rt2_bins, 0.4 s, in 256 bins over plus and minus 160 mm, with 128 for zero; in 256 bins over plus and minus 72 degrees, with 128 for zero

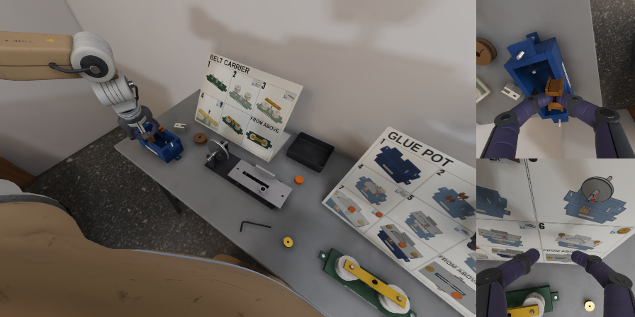R 349 -429 1017, 32 -14 -94, -41 -91 0, 39, tips 0 -28 146, 0 28 146. L 380 493 979, 23 23 -95, -86 50 -9, 3, tips 0 9 144, 0 -11 146. Base. Head 23 53. Camera 85 29 1441, 56 23 -80, 39 -92 0

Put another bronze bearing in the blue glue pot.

0 128 128 128 128 128 128 175 128 128 128 128 128 128 140 168 110 128 127 149 255 128 128 128 128 128 128 128 128 128 128 128
